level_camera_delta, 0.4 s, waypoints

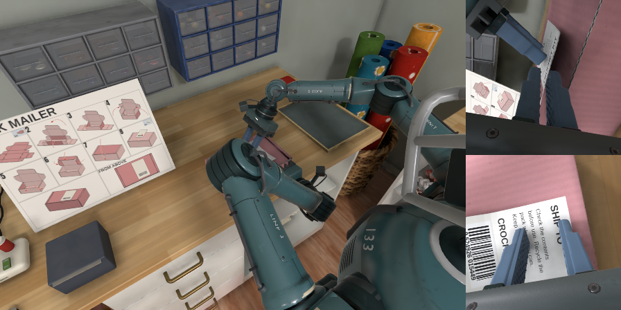R 29 603 594, -42 86 -30, -55 2 84, 32. L 91 597 508, -53 17 83, 9 99 -14, 8. Base. Camera 706, -3 73 68, 100 4 0

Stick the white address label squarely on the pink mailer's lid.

R512484482500500499501 L521468466500500500501 B500500500
